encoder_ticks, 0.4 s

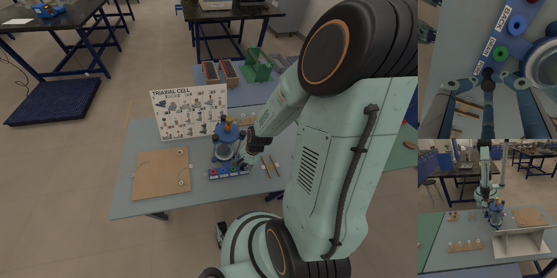R joints 6 23 139 3 13 -6, 307 -32 55, 0 0 -100, 100 -6 0, 19, tips 0 -16 145, 18 6 146, -13 10 145. Torso joints 304. Base. Camera 41 198 718, 56 -9 -82, -16 -99 0
2113,2309,3628,2086,2194,1981,19,0,-16,145,18,6,146,-13,10,145,304,0,0,2048

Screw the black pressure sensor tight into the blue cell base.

2115,2309,3627,2090,2196,2178,25,0,13,126,-23,-10,112,17,-15,116,305,0,0,2048
